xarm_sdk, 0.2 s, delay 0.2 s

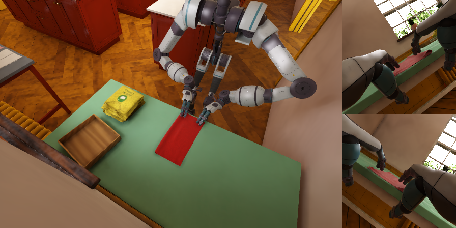R 553 23 -6, 65 16 -74, 72 18 67, 101, tips 21 -3 153, 30 119 155, 6 119 154. L 553 162 -9, 65 -16 -74, -72 17 -67, 100, tips 21 2 154, 30 -118 155, 6 -118 155. Base. Camera 1228 254 974, -51 -26 -82, -49 87 2
right.set_servo_cartesian([553.2, 23.5, -5.7, 137.6, 0.0, 104.1])
right.set_gripper_position(722)
right.move_thumb(20.8, -2.9, 153.4)
right.move_index(29.6, 118.6, 154.8)
right.move_middle(5.7, 118.6, 154.3)
left.set_servo_cartesian([552.9, 162.1, -9.0, -137.8, -0.2, -103.6])
left.set_gripper_position(717)
left.move_thumb(21.1, 2.4, 153.7)
left.move_index(29.9, -118.3, 154.8)
left.move_middle(5.5, -118.4, 154.6)
base.move(0.0, 0.0, 0.0)

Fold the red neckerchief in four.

right.set_servo_cartesian([553.5, 23.5, -13.4, 137.6, 0.0, 104.1])
right.move_thumb(20.9, -2.8, 153.4)
right.move_index(29.5, 118.7, 154.8)
right.move_middle(5.7, 118.8, 154.3)
left.set_servo_cartesian([552.8, 162.1, -14.0, -137.8, -0.2, -103.6])
left.move_thumb(21.2, 2.3, 153.7)
left.move_index(29.9, -118.5, 154.8)
left.move_middle(5.6, -118.5, 154.6)
base.move(0.0, -0.2, 0.0)
